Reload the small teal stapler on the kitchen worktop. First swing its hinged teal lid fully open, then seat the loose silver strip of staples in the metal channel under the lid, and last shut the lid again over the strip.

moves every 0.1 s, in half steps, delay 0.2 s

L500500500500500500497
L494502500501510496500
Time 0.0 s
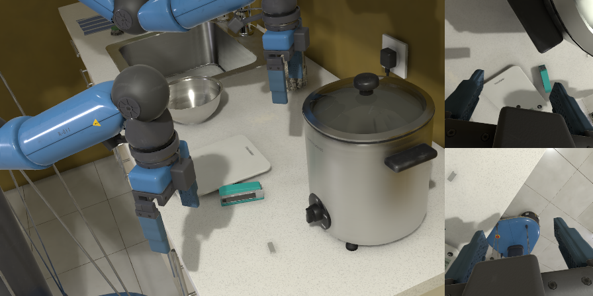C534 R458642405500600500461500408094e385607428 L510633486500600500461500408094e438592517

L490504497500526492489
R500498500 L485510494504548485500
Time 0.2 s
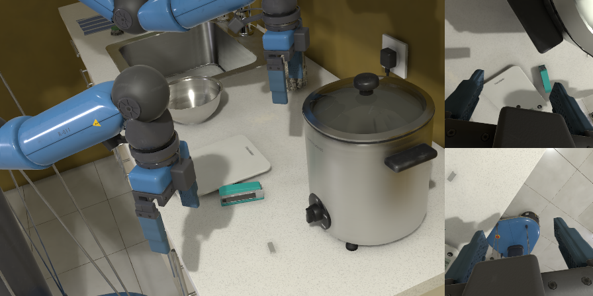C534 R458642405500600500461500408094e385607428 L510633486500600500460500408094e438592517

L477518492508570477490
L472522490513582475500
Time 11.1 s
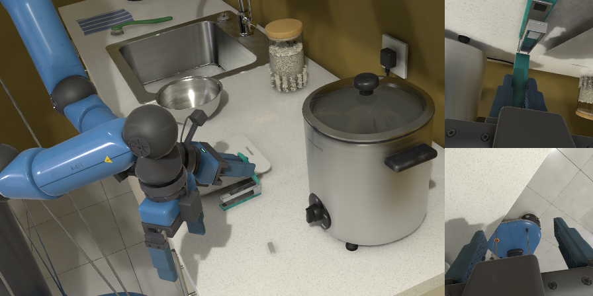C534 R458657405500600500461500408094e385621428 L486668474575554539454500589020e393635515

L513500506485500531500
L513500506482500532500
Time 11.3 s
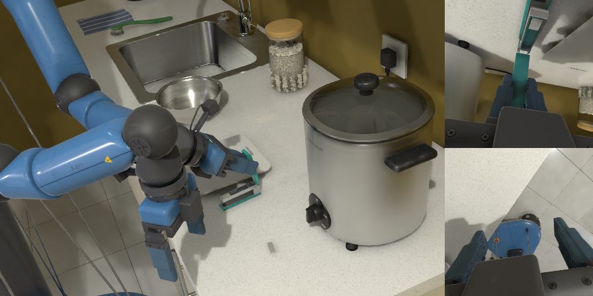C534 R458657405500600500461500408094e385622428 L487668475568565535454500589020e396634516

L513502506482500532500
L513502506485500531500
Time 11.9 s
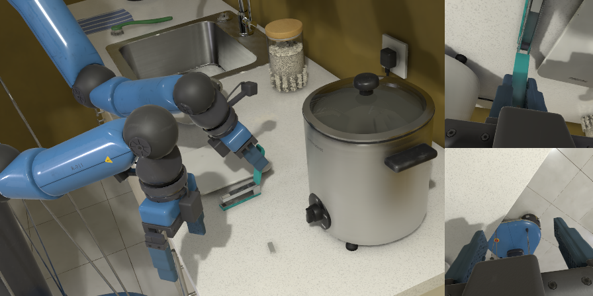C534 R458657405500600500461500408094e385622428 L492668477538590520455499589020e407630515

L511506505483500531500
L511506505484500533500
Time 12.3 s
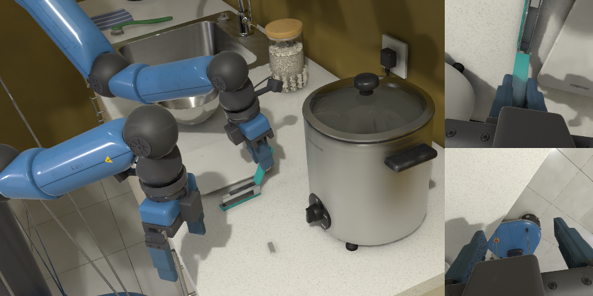C534 R458657405500600500461500408094e385622428 L494670478515599508455500589020e417625516

L505502504489500518500
L501500502
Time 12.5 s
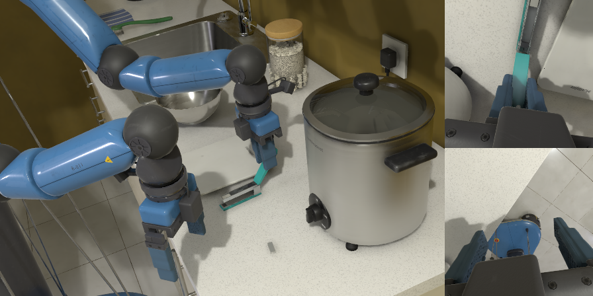C534 R458657405500600500461500408094e385622428 L495671479504600503455499589020e423621516

hold
L498498499500500500500
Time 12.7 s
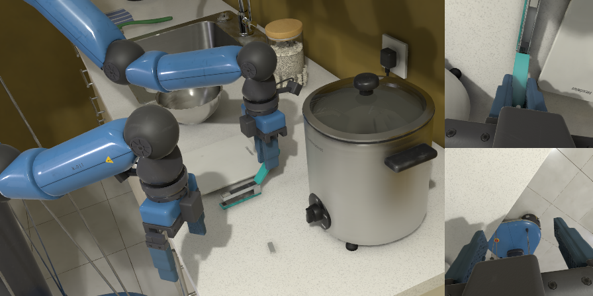C534 R458657405500600500461500408094e385622428 L496671479498600499455500589020e426619516

L500498500
hold
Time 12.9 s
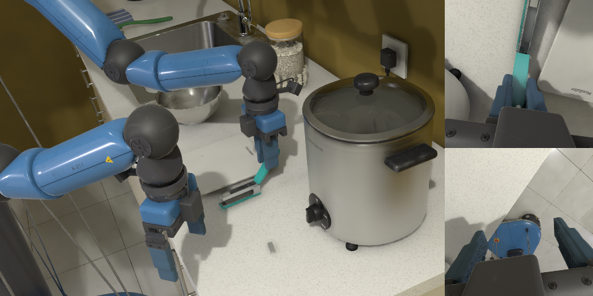C534 R458657405500600500461500408094e385622428 L496671479498600499455500589020e426619517

L500500500500500500518
hold
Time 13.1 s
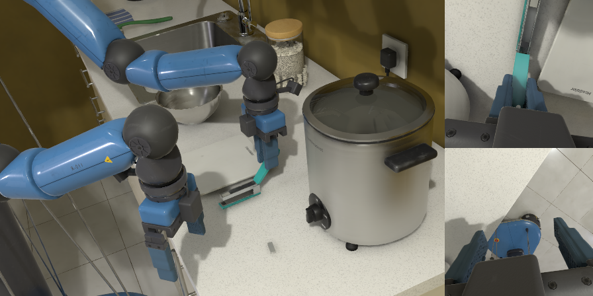C534 R458657405500600500461500408094e385622428 L496671479498600499455500589020e426619517

hold
hold
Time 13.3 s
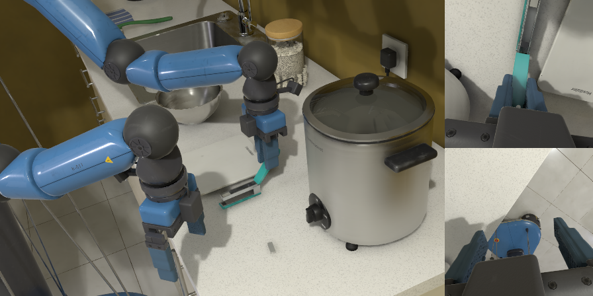C534 R458657405500600500461500408094e385622428 L496671479498600499455500589020e426619517

hold
hold
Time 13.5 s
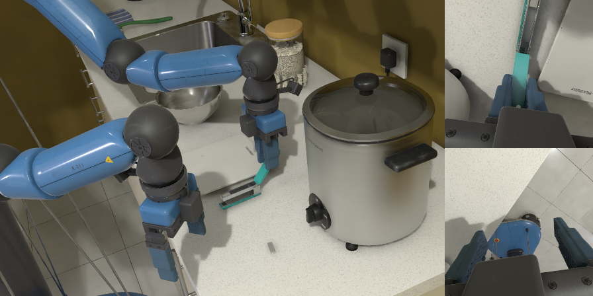C534 R458657405500600500461500408094e385622428 L496671479498600499455500589028e426619517

L498498499
L492490498
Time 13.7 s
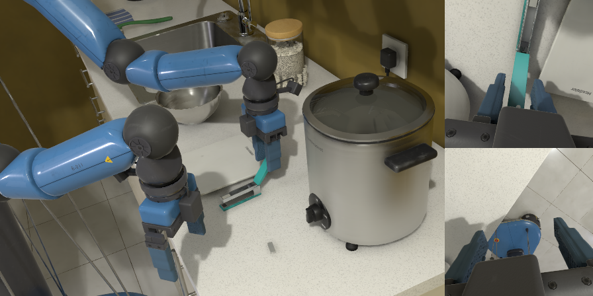C534 R458657405500600500461500408094e385622428 L496671479498600499455500589038e426619517

L486480492500498500500
L479472479498492499500
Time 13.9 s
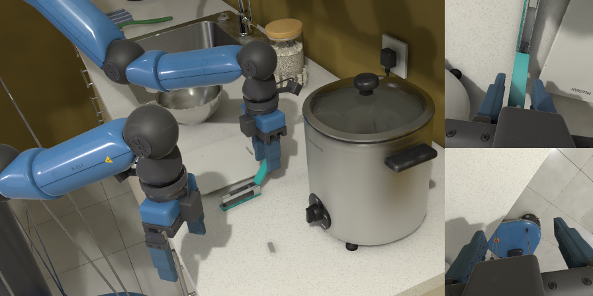C534 R458657405500600500461500408094e385622428 L495671479498600499455500589038e426619517

L477472464494480500497
L486486438487456501500
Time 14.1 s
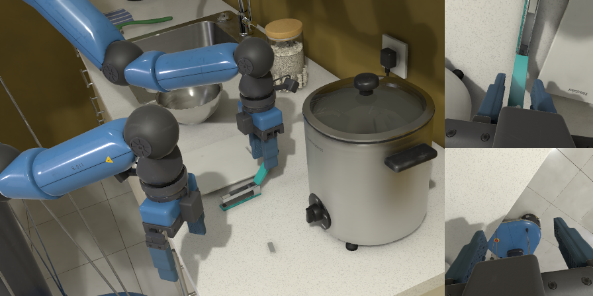C534 R458657405500600500461500408094e385622428 L494668478498600499453500588038e425619516

L495504413479436500500
L502516399474422503500
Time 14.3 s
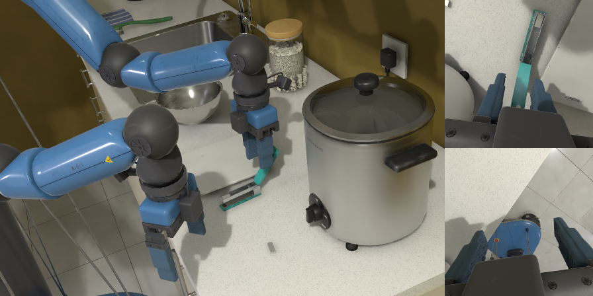C534 R458657405500600500461500408094e385622428 L491665473498600495444503583038e424620515

L505520393471416508500
L506520391468416512497
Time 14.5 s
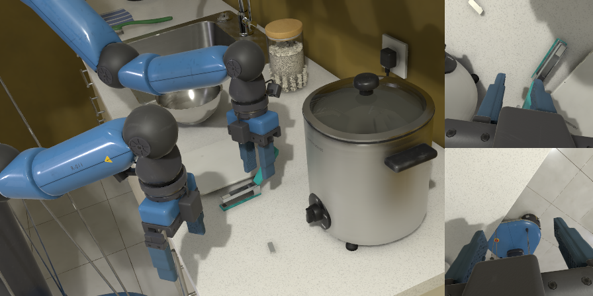C534 R458657405500600500461500408094e385622428 L491667463500599487424509565035e424619513

L505522393467418515495
L506524406470426517500
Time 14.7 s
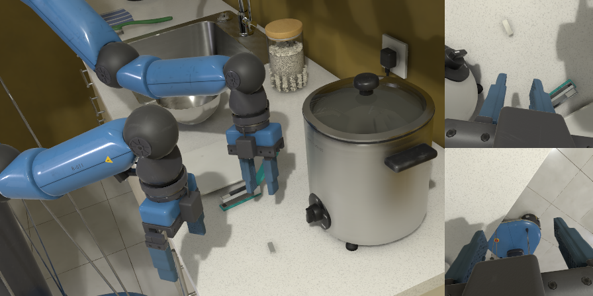C534 R458657405500600500461500408094e385622428 L492669451502597476407511536032e424617510

L505526424475442516500
L502524455483466510500
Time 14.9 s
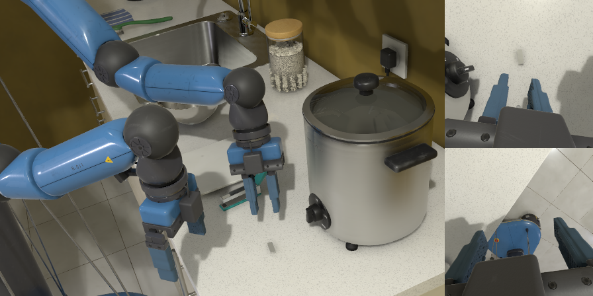C534 R458657405500600500461500408094e385622428 L492672439505594466400507505030e424615507

L501518482493484504500
L501508496
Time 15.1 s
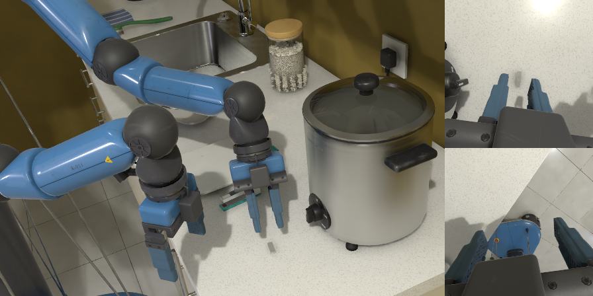C534 R458657405500600500461500408094e385622428 L492675432507591460401501486030e425613504

L500502500
hold
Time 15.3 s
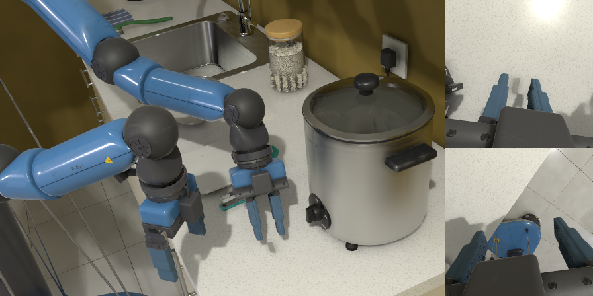C534 R458657405500600500461500408094e385622428 L492676431507591459402500482030e425612503

L500500500
hold
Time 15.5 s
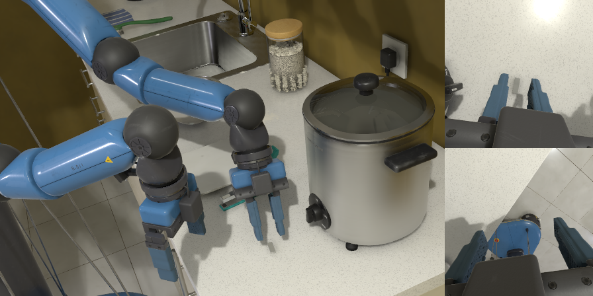C534 R458657405500600500461500408094e385622428 L492676431507591459402500482030e425612503

L500500500500500500497
L500508500
L500518500
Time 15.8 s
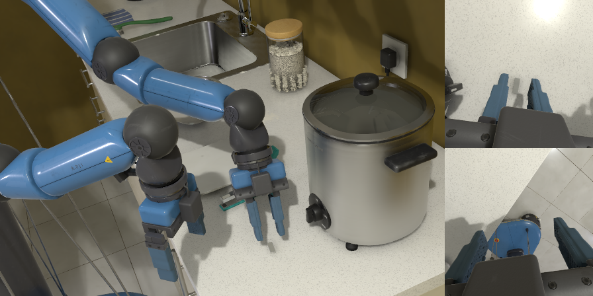C534 R458657405500600500461500408094e385622428 L492677431507591459402500482030e426612503

L500526500498502499496
L500530500
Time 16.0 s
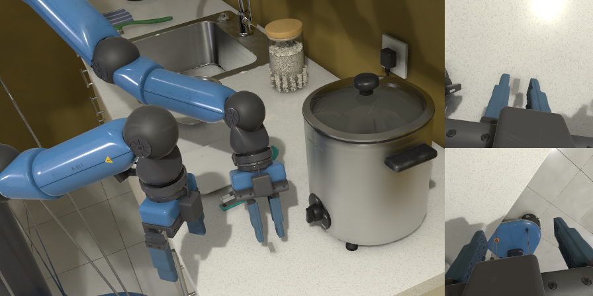C534 R458657405500600500461500408094e385622428 L493678430507591459402500482027e426612503

L499526502
L500516500
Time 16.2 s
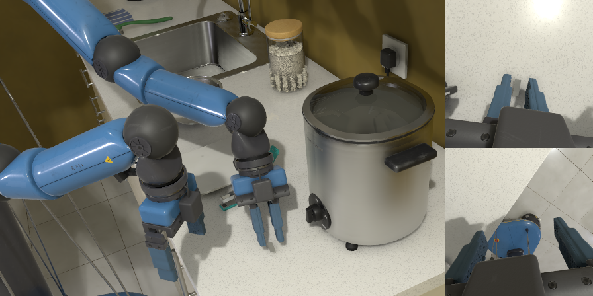C534 R458657405500600500461500408094e385622428 L492681431507591458401500483023e426611503

L500510500
L500508500
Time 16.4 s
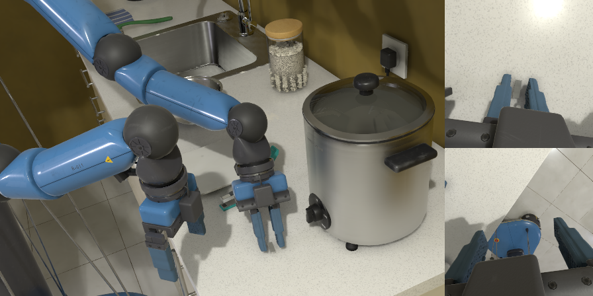C534 R458657405500600500461500408094e385622428 L493684431507590458401500483023e427610502

hold
hold
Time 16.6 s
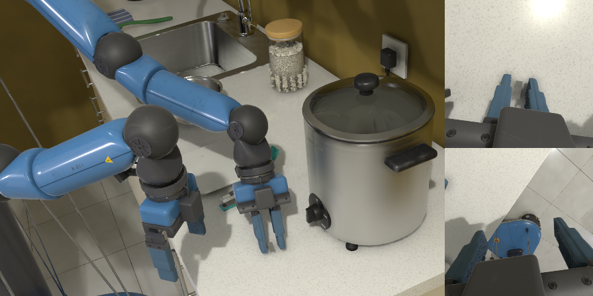C534 R458657405500600500461500408094e385622428 L493685430507590458401500483023e428609502

hold
L498500499500502500497
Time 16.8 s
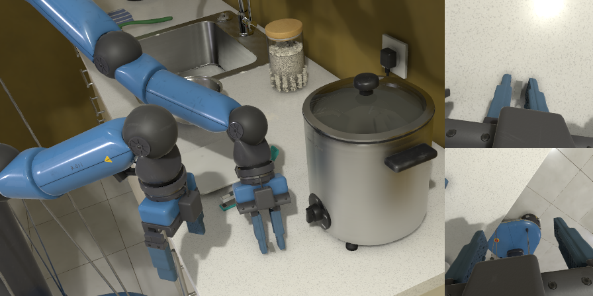C534 R458657405500600500461500408094e385621428 L493685430507590458401500483023e428608502

L499496498
L501496498500502500500
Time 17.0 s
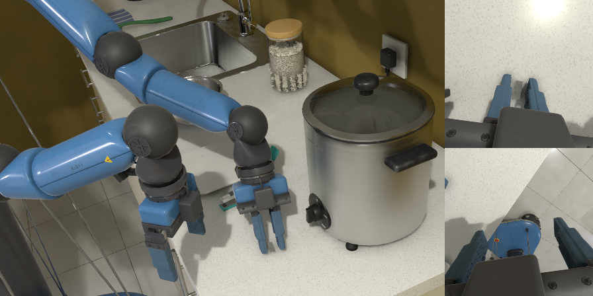C534 R458657405500600500461500408094e385622428 L493685430507590458401500483023e428609502

hold
L500498500500500500497
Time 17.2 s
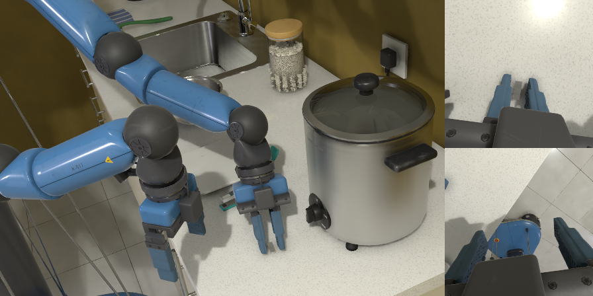C534 R458657405500600500461500408094e385622428 L493685430507590458401500484023e428609502

hold
L500498500500500500497
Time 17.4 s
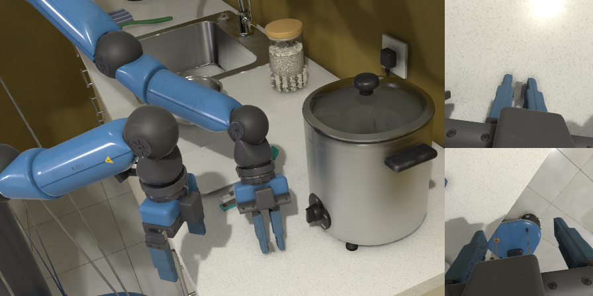C534 R458657405500600500461500408094e385622428 L493684430507590458401500484017e428608502

hold
L500500500500500500497
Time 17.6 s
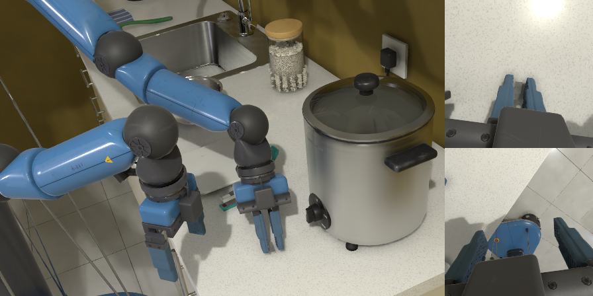C534 R458657405500600500461500408094e385622428 L493684430507590458401500484014e428608502

hold
L498498499500500500497
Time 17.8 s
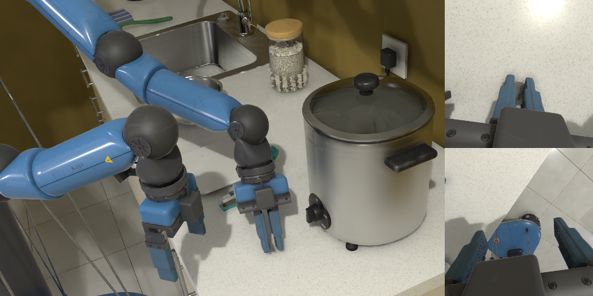C534 R458657405500600500461500408094e385622428 L493684430507590458401500484011e428608502

hold
hold
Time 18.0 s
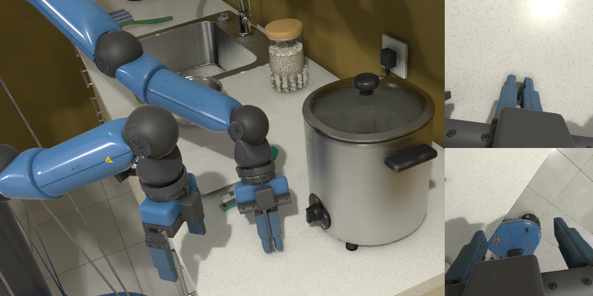C534 R458657405500600500461500408094e385622428 L493684430507590458401500484009e428608501

L499492502
L499482504500502500500
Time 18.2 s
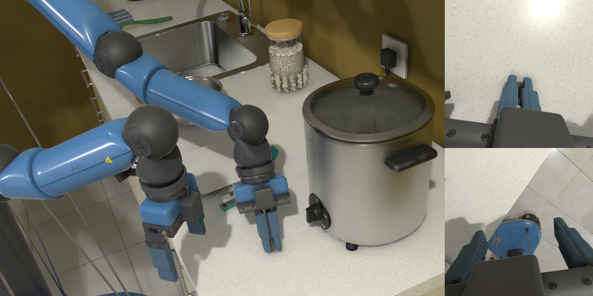C534 R458657405500600500461500408094e385622428 L493684430507590458401500484009e428608502

L493472517504514499500
L484468533506530500500
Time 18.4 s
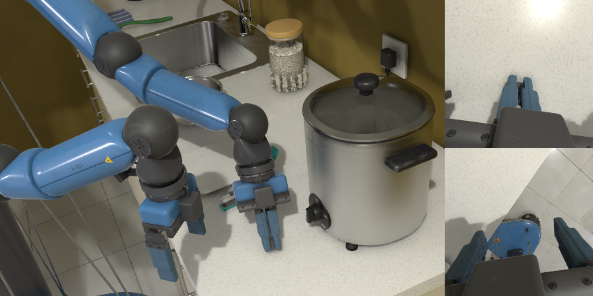C534 R458657405500600500461500408094e385622428 L493683430507590458401500484009e428609502

L474472555509550498500
L467478574509568498500
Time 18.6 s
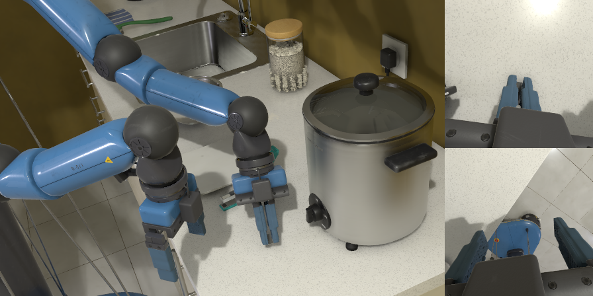C534 R458657405500600500461500408094e385622428 L492680433504591459400501492009e427611503

L464482583506578502500
L461484585503580503500
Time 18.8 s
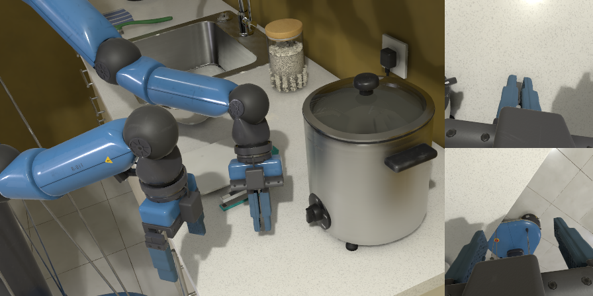C534 R458657405500600500461500408094e385622428 L489677439496593463401501513009e426614506

L459486586501580504500
L461486585498580506500
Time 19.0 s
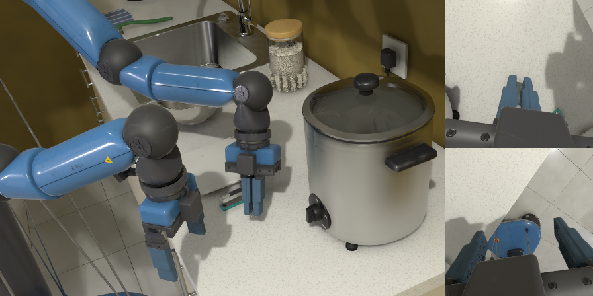C534 R458657405500600500461500408094e385622428 L485675449485593467409501542009e426616510

L465492573495570509500
L471498558493556509500
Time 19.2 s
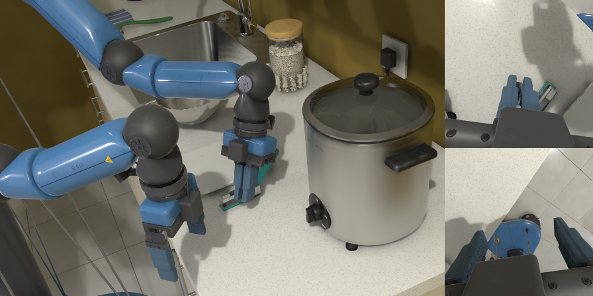C534 R458657405500600500461500408094e385622428 L481673458475593473425500567009e426618513

L483506537496534505500
L493510517499514504500
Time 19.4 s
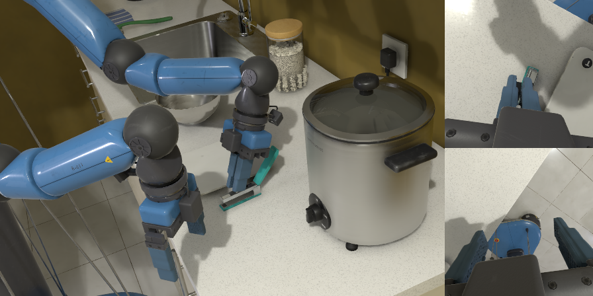C534 R458657405500600500461500408094e385622428 L477673465466591478444499583009e426618516

L496506505499504502500
L498500499500502500500
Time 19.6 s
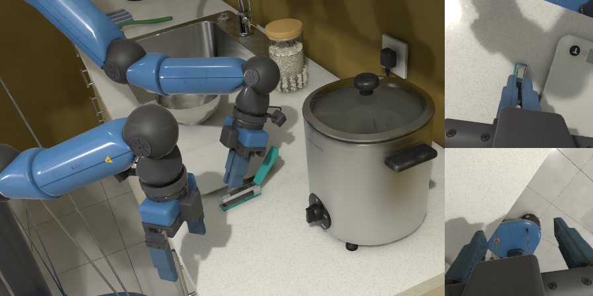C534 R458657405500600500461500408094e385622428 L476674469463591480453500588009e426619517

hold
L500500500
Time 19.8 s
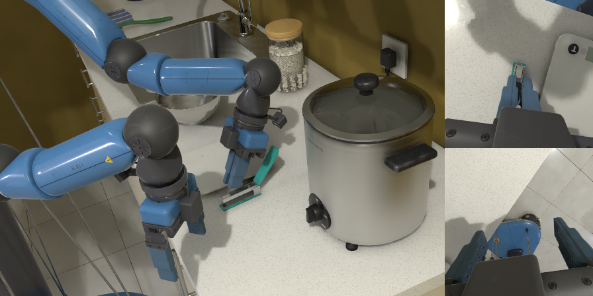C534 R458657405500600500461500408094e385622428 L475674469462590480453500589009e427619517

hold
hold
L500504500
